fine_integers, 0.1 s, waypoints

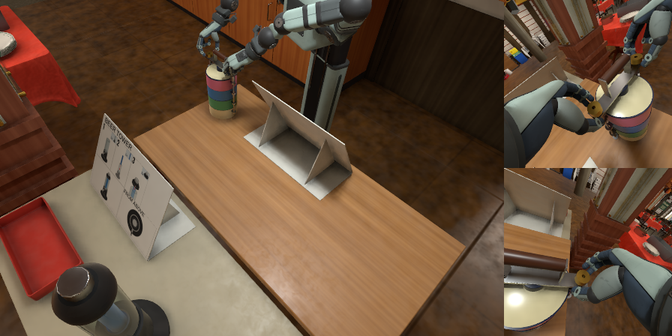R 512 -19 252, 10 36 -93, 96 -27 1, 35, tips 12 16 104, 20 64 105, 5 62 105, -8 34 53. L 477 130 250, -3 -39 -92, -99 10 -1, 33, tips 13 -17 104, 20 -63 105, 5 -63 105, -8 -34 53. Base. Camera 929 1106 979, -31 -55 -77, -89 46 2
51155,-1922,25151,-22917,-17459,-4473,3529,1246,1551,10436,1994,6433,10474,483,6246,10512,-805,3403,5303,47678,13025,25019,18851,-20974,3951,3330,1276,-1699,10434,1999,-6308,10484,528,-6270,10484,-822,-3445,5260,0,0,0

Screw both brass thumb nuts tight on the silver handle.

51347,-2114,25218,-18958,-21101,-3730,3374,1241,1682,10435,2006,6159,10531,479,6251,10521,-809,3380,5461,47617,12848,24937,22139,-18111,4450,3265,1247,-1710,10419,2016,-6205,10498,529,-6123,10478,-824,-3372,5562,-29,-47,0
